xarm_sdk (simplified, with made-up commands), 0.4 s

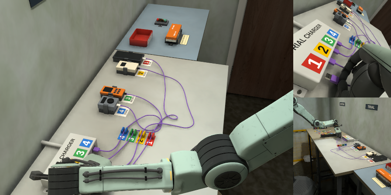R 564 393 868, 9 -2 -100, 41 -91 5, 0, tips 22 48 129, 26 64 131, 8 54 75, -13 51 67. Base. Camera 84 643 1620, 56 -55 -62, -70 -71 1
arm.set_servo_cartesian([564.4, 392.6, 868.1, 176.9, -4.5, 24.7])
arm.set_gripper_position(0)
arm.move_thumb(21.7, 47.6, 129.0)
arm.move_index(25.9, 64.2, 131.2)
arm.move_middle(8.2, 53.7, 75.4)
arm.move_ring(-13.5, 51.3, 67.1)
base.move(0.0, 0.0, 0.0)

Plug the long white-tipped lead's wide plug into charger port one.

arm.set_servo_cartesian([568.5, 396.4, 867.3, 172.4, -6.2, 24.3])
arm.move_thumb(23.2, 55.7, 124.8)
arm.move_index(26.9, 55.6, 125.9)
arm.move_middle(8.2, 52.9, 76.1)
arm.move_ring(-13.5, 50.5, 67.7)
